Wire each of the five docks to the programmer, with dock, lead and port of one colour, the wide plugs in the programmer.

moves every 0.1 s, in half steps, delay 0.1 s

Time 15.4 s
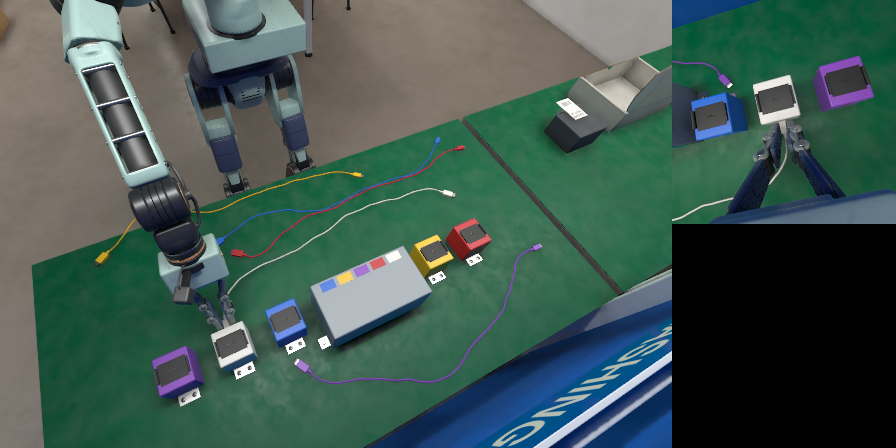C559 R458678297517593467411500455011e413576393

R514502472
R510502481
R505502493
R502500499
R500500504
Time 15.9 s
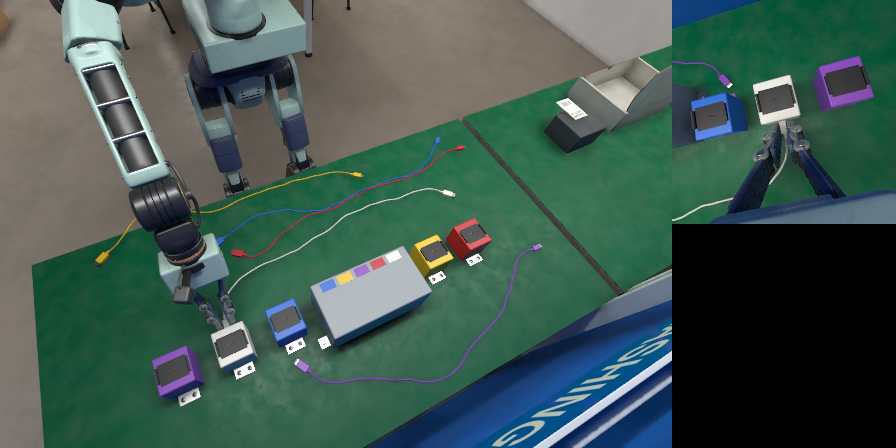C559 R458678297516593467411500455010e413575394

R500500504
R500500504
hold
hold
R500500504503498501516
hold
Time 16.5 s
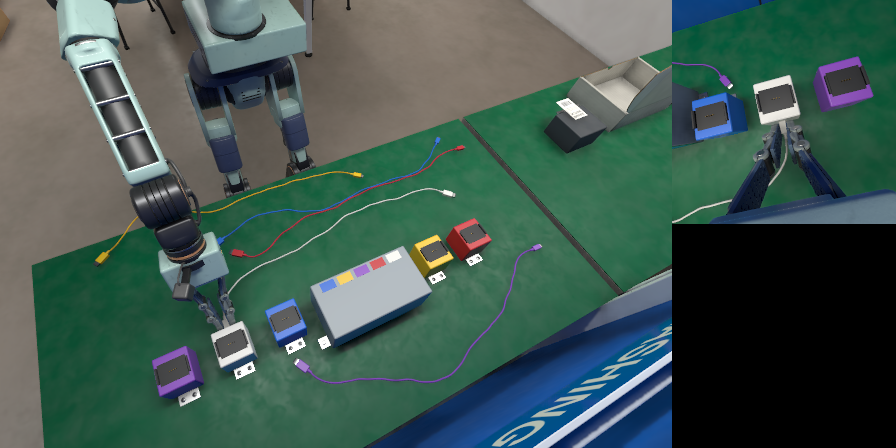C559 R458678297517592465411499455011e412574394

R499500503500500500500
hold
hold
hold
R494480515
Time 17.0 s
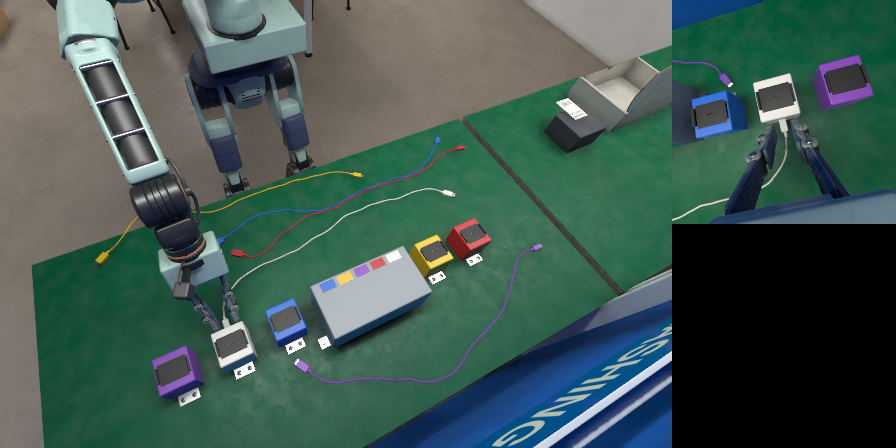C559 R458678298517592465411500455027e412574395

R497462531500498500500
R522460552500492500500
R553474564502488499500
R578486567502486499500
R587496567501484502500
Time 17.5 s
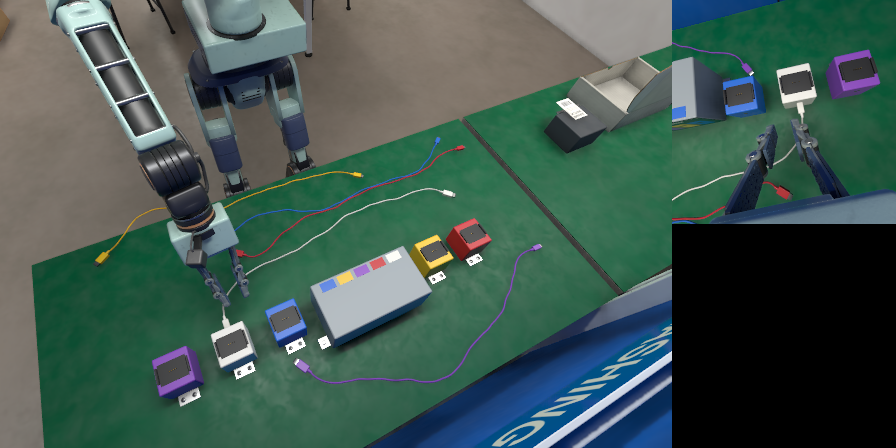C559 R465670310520592466414500449027e409563399

R589504563501482502500
R588506561502482499500
R591504562502484499500
R592504564502484499500
R591504562502484499500
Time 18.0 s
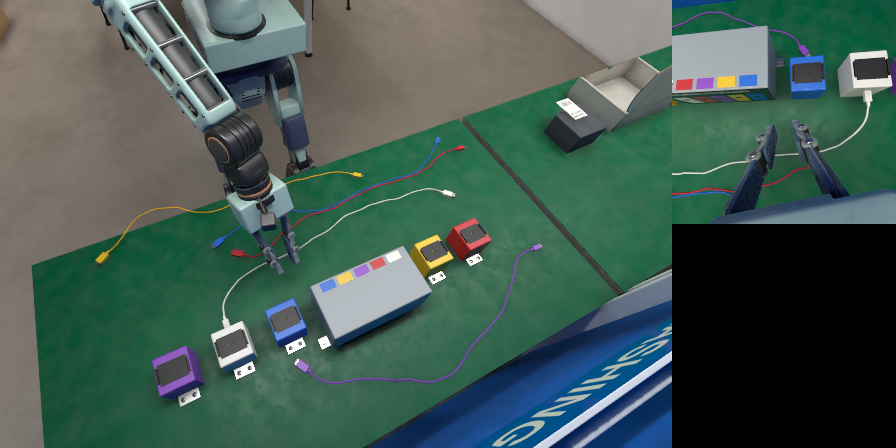C559 R487670326524592470422499437027e419554400

R588504561502482499500
R587504560501484502500
R591504562500484500500
R591504562502484499500
R588504561502484499500
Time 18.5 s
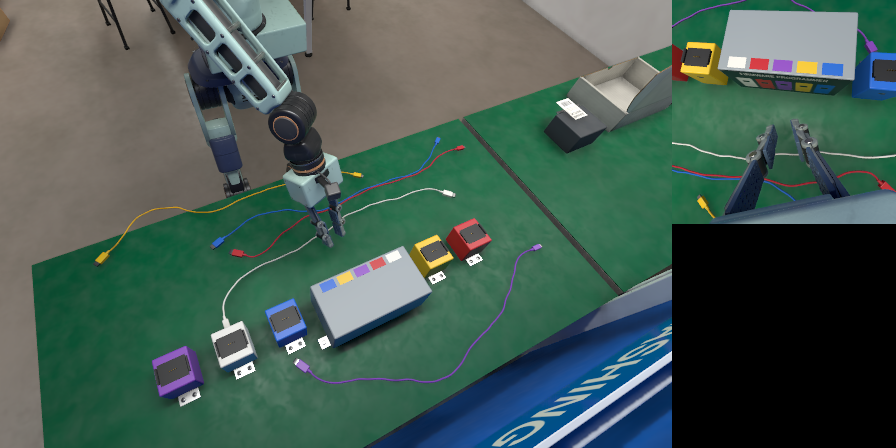C559 R512672344528592474433499426027e434550399

R588504561500482500500
R590504560500482500500
R591504562502484499500
R588504561502484499500
R588504561500484500500
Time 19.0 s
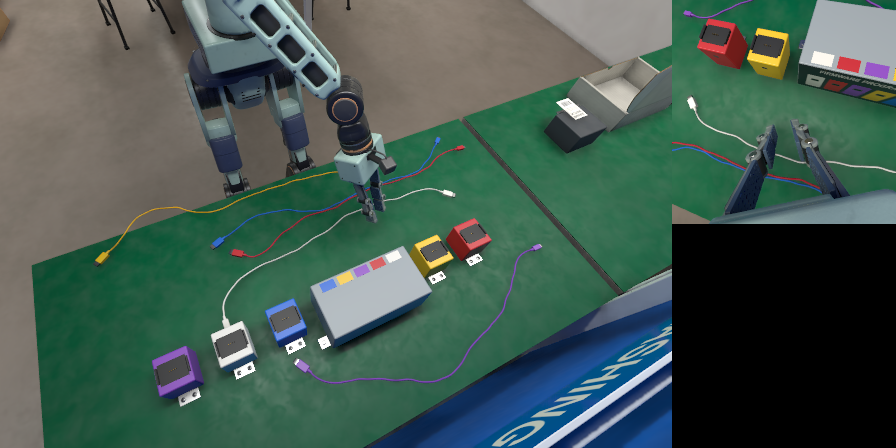C559 R536673361532593479446500416027e450550398

R590504560500484500500
R590504560500484500500
R587502560500484500500
R590502560500484500500
R589502559502484499500
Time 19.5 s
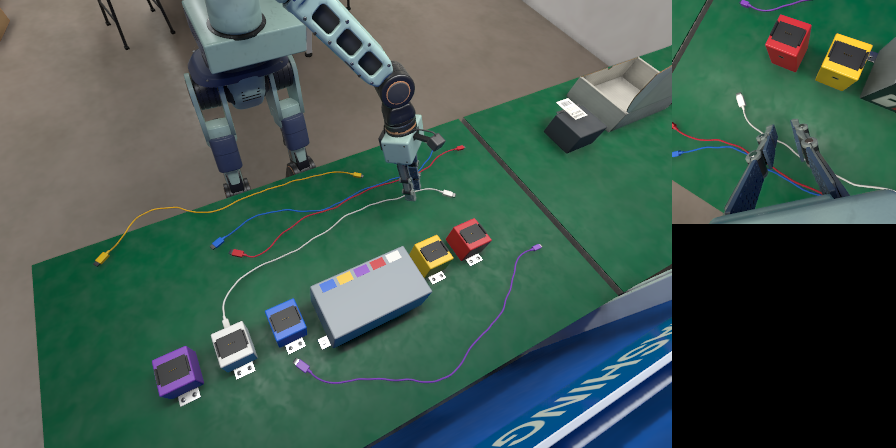C559 R563674380534593485461500408027e468553399

R573504551502486499500
R558502539499490498500
R541500530499494498500
R526500518
R514500508
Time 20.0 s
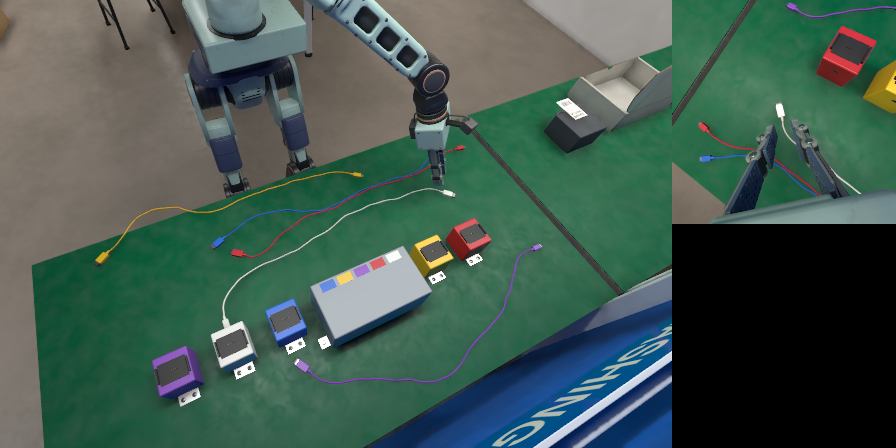C559 R579674392535593489469500405027e481559401

R509500504
R505500502
R504500503
hold
hold
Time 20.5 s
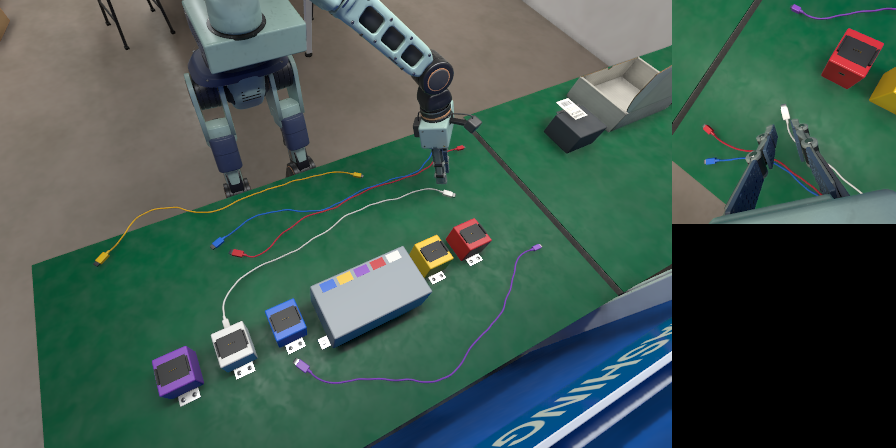C559 R581674393536593489469500405027e483559401

hold
R514516492
R528534485
R529548486
R521550488
R512540493
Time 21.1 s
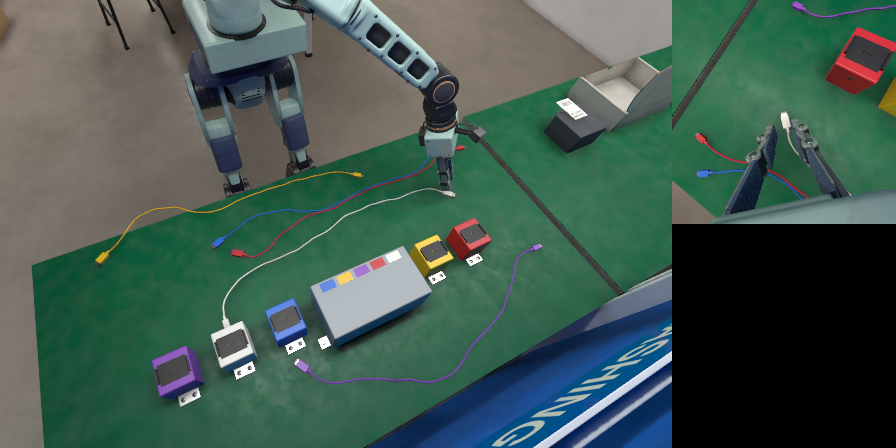C559 R586681391535593489469501405027e487566401

R504528498
R500516500
R500510500
hold
hold
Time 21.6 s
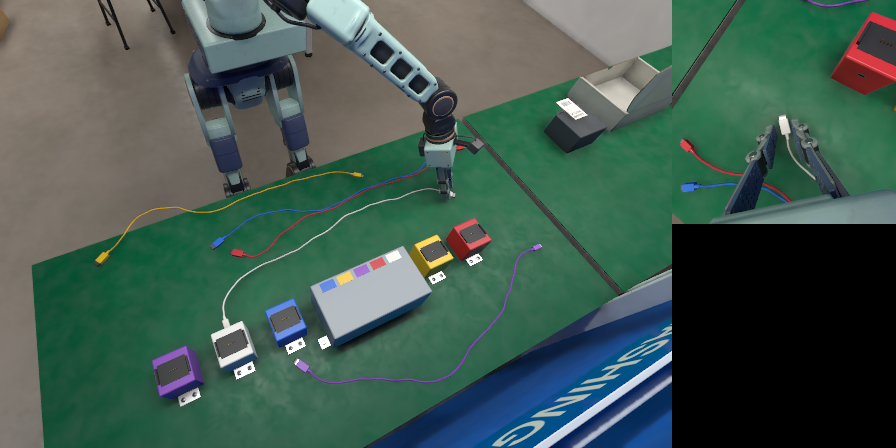C559 R587687390536593489469500405027e490571400

R500506500500500500490
R500504500500500500490
R500504500501500502490
R499504498501500502480
hold
hold
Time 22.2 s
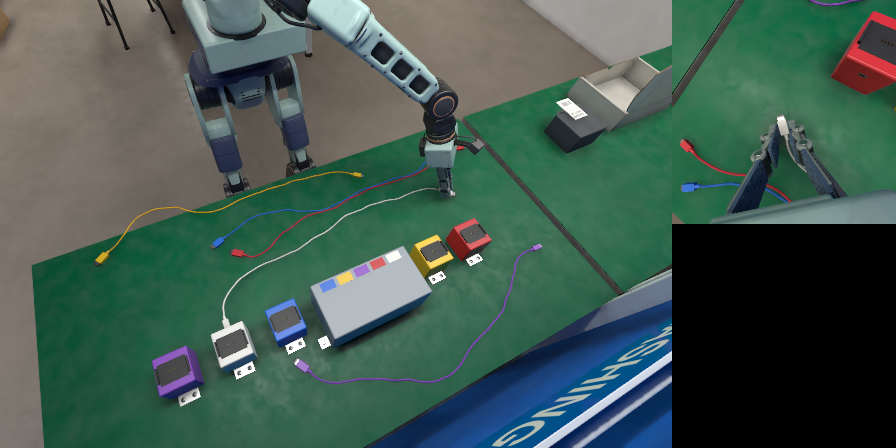C559 R587688391535593489469500405016e490571400

hold
hold
R497480499500502500500
R492456493500506500500
R472438481500516500500
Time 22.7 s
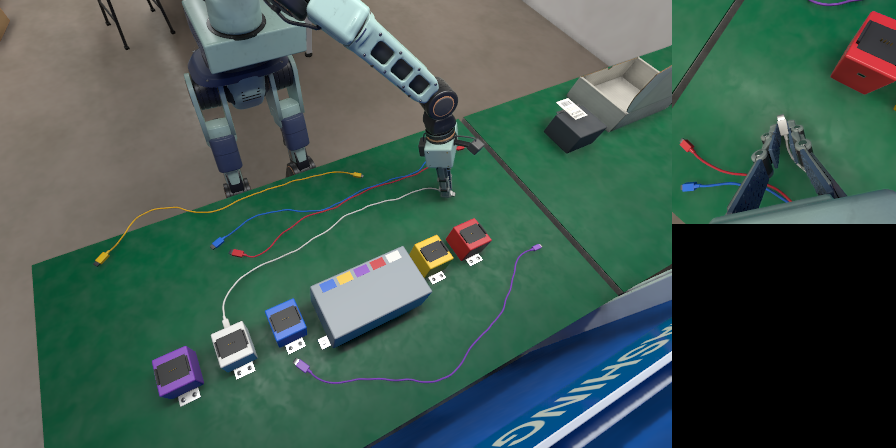C559 R587686390535593489469500405014e489570400

R448440471500528500500
R428458460500534500500
R413482454501534502500
R408498448501534502500
R408502448500534500500e462468502
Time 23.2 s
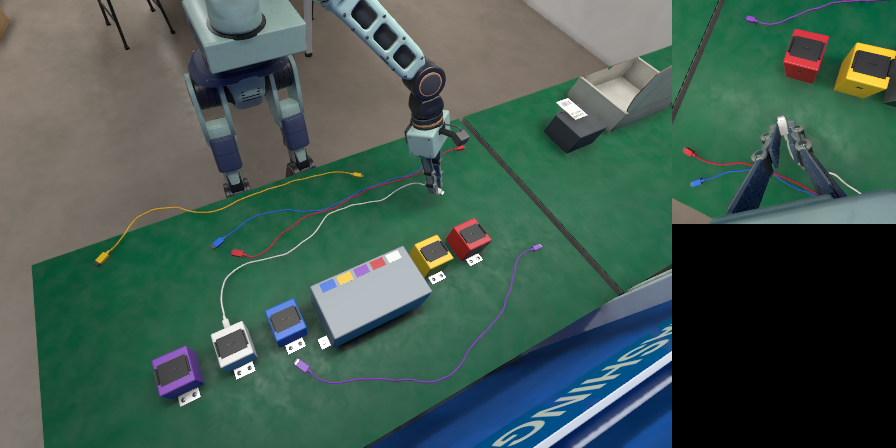C559 R572674381532593480446500416014e480554403

R406504449498536501500e463472504
R409504450500536500500e469474506
R408504448501536502500
R410504444501534502500
R418510438499534503500
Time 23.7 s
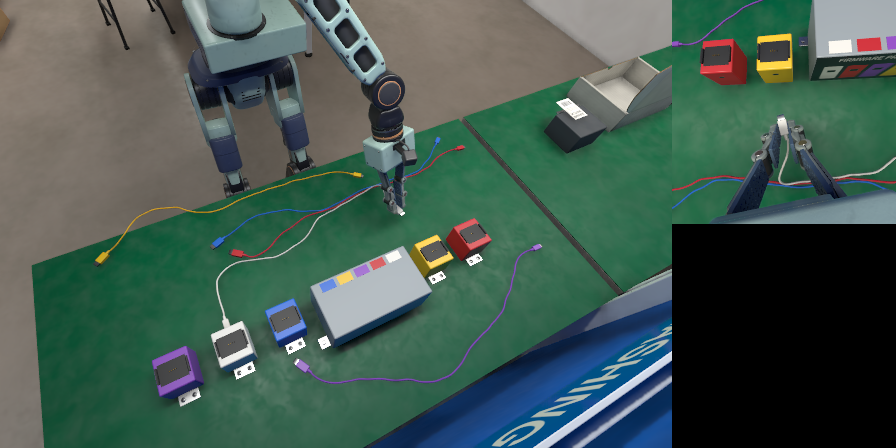C559 R547674367524593471421501438014e470546404

R434514433498532501500
R475516441500522500500
R505512451500510500500
R518508465
R514502479
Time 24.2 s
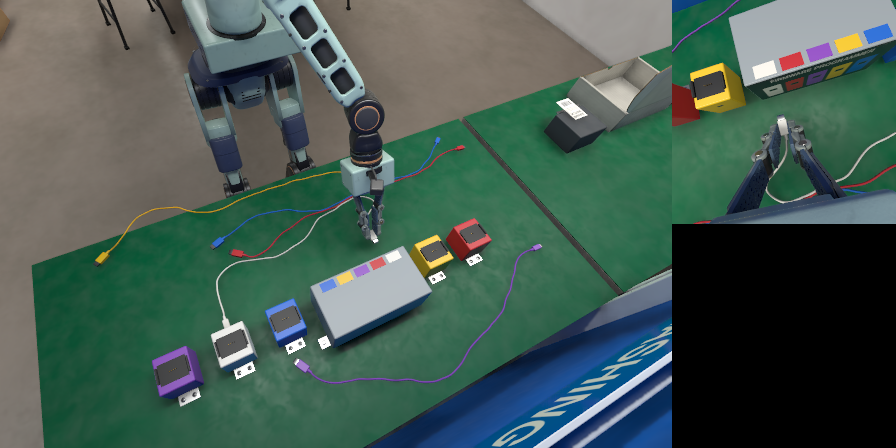C559 R535678350516593466409501458014e467550400

R507498487
R504498491
R503500496
R504500498
R502500499
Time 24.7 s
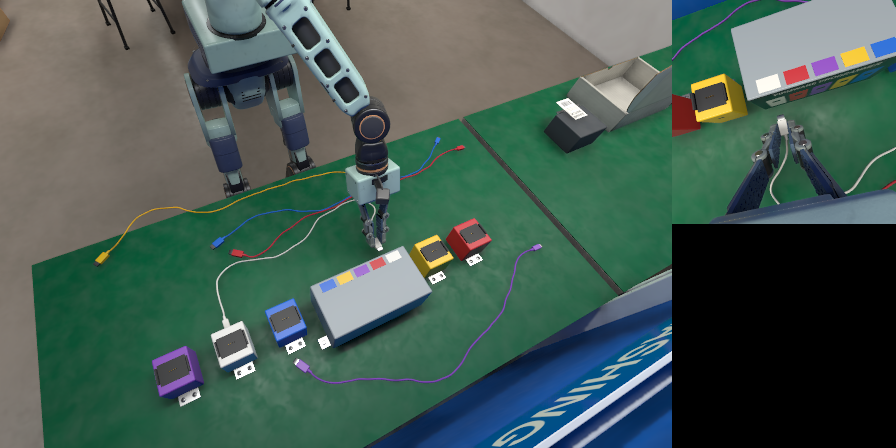C559 R537678346516593466409500458014e467553399

hold
hold
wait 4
R504498486
R508496477
R508498477
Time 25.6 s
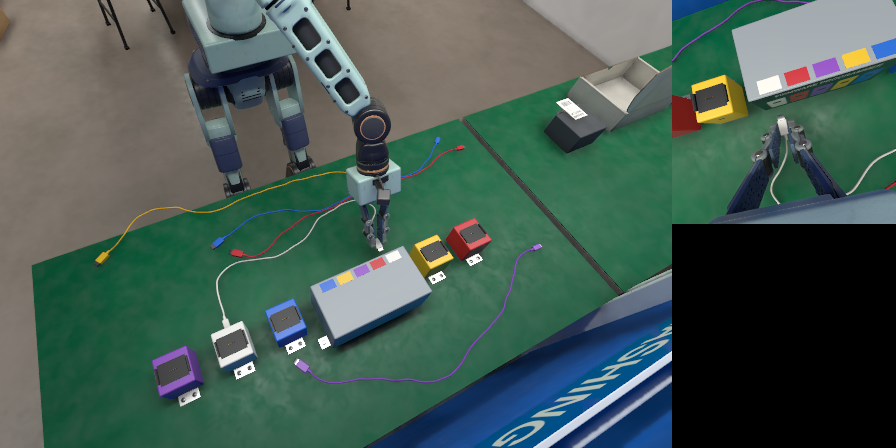C559 R537678345516593466409500458014e467553399

R507500483
R507500487
R505500488
R506500490
R507500487
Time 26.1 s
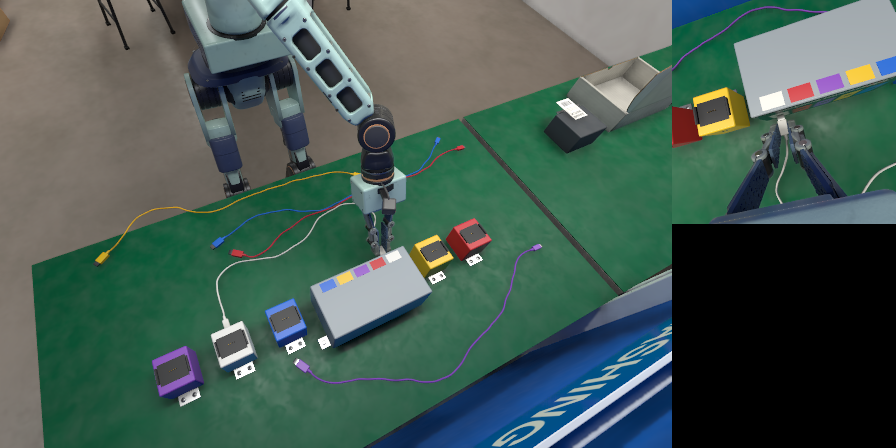C559 R539677341516593466409500458014e467557397

R507500480
R511502474
R512502468
R512502468
R514502467
